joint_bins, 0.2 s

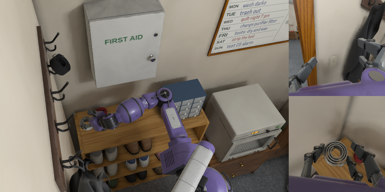R joints -39 92 67 115 -127 75 79, 494 -623 190, 46 -58 -67, -80 -60 -3, 82. L joints 42 74 61 134 -84 76 44, 428 266 498, 84 -53 -7, -48 -81 35, 128. Torso joints 430. Camera 525 312 1601, -23 -57 -78, -95 30 7

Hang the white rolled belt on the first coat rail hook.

138 133 144 124 136 145 118 144 128 128 128 128 128 128 128 255 128
